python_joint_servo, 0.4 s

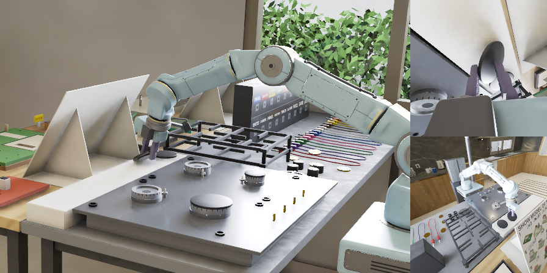R joints 1 62 6 54 -31 60 -78, 791 -3 79, 24 -10 -96, 91 -32 26, 26. Torso joints 516. Base. Camera -161 1601 585, 43 -87 -23, -89 -45 5
arm.servo_j([0.020, 1.076, 0.112, 0.937, -0.547, 1.053, -1.354])
arm.gripper.move(0.026)
torso.move(0.516)
base.move(0.000, 0.000, 0.000)

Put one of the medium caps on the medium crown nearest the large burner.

arm.servo_j([-0.049, 0.977, -0.006, 1.198, -0.560, 0.600, -1.029])
arm.gripper.move(0.012)
